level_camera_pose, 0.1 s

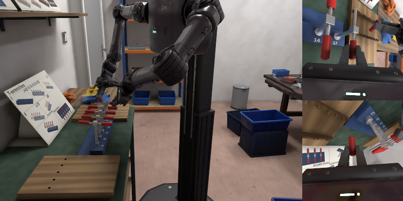R -293 433 1255, -21 66 -72, 75 -36 -55, 15. L -191 428 1149, -55 69 48, -1 -57 82, 14. Base. Camera 568, 0 34 94, 100 1 0
R427608564479566428575464445015 L452607537445569548499443582014 B500500500

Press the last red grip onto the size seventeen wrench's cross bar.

R421606559492571430566452442000 L452607537446570548499443582000
